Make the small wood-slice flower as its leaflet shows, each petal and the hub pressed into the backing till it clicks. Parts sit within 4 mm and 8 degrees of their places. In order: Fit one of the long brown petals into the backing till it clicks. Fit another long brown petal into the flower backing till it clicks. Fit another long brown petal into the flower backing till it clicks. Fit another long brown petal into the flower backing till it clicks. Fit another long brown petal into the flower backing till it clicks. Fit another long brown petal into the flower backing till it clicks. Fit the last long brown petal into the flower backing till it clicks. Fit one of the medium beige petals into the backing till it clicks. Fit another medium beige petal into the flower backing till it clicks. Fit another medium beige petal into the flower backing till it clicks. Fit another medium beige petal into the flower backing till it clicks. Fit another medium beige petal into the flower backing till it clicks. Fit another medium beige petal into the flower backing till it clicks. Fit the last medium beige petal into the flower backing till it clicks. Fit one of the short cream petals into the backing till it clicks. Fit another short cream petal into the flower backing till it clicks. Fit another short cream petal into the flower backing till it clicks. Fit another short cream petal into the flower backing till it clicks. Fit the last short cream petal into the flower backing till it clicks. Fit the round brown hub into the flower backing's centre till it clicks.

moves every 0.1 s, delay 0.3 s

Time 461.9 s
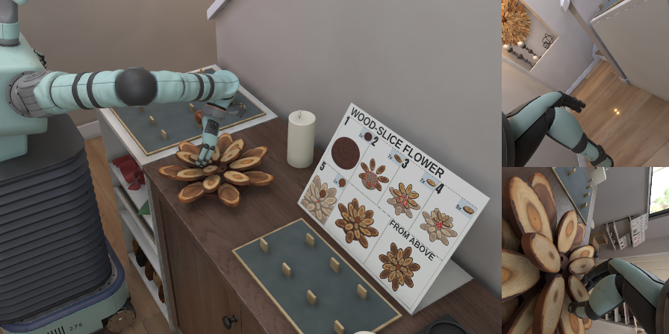C538 R464728554457590501500501400030t513516605i518559605m503558606e433658530 L290750724501600500414500448081t513510603i518411604m503410605e226707654

Rt500497500i500505500
Rm500502500
Rt500501500
R499498500
R499497500
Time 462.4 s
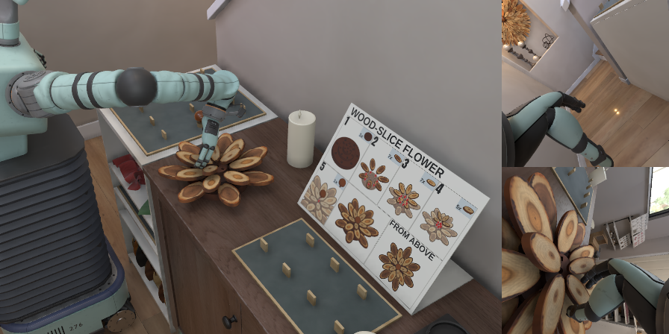C538 R464728554457590501500501400042t513512605i518566605m503566606e433658530 L290750724501600500414500448081t513510603i518411604m503410605e226707654

R499494500
R500491500501501500500
R504489502506505499500
R509489505511509497500
R512492508514510496500
R513495509514510496500
